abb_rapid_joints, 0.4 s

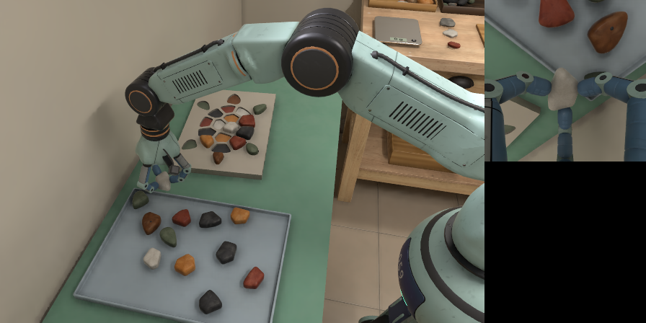R joints 14 56 60 3 56 -22, 651 -162 73, 7 1 -100, 99 12 7, 33, tips 0 -26 132, 21 12 132, -21 12 132. Torso joints 322. Base. Camera 382 474 765, 9 -72 -69, -99 -11 -1
MoveAbsJ [14.4,56.2,60.3,2.6,56.3,-22.5], vmax, fine, tool0;
g_MoveTo 32.9;
Set_thumb [0.0,-25.6,132.4];
Set_index [20.5,11.9,132.4];
Set_middle [-21.0,11.8,132.4];
Set_torso [322.1];
Set_base [0.0,0.0,0.0];

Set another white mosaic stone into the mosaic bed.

MoveAbsJ [25.3,55.2,62.9,4.4,55.8,-43.3], vmax, fine, tool0;
g_MoveTo 18.1;
Set_thumb [0.0,-21.1,130.3];
Set_index [14.3,7.2,128.4];
Set_middle [-14.0,8.3,128.2];
